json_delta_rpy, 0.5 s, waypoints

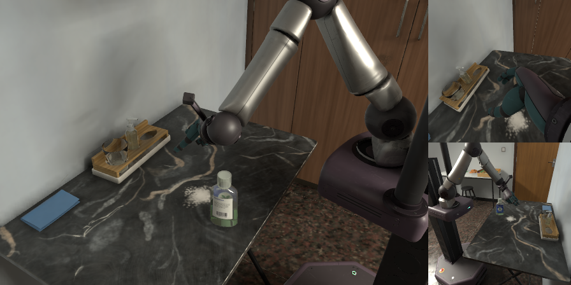R 485 303 928, 66 27 -70, 38 -92 0, 72, tips 15 3 125, 24 90 125, 6 90 125, -10 41 66, -22 39 59. Base. Camera -175 869 1483, 58 -60 -54, -72 -69 0

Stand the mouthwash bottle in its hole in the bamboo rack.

{"arm": {"position": {"x": -194.2, "y": 20.7, "z": 24.5}, "rotation": {"roll": -0.6, "pitch": 1.4, "yaw": -16.9}, "index": {"index_x": 0.0, "index_y": 0.2, "index_z": 0.0}, "middle": {"middle_x": 0.0, "middle_y": 0.2, "middle_z": 0.0}, "ring": {"ring_x": -0.1, "ring_y": 0.0, "ring_z": -0.8}, "little": {"little_x": 0.2, "little_y": 0.0, "little_z": 0.1}}, "base": {"forward": -0.1, "left": 0.0, "turn_left": 0.0}}
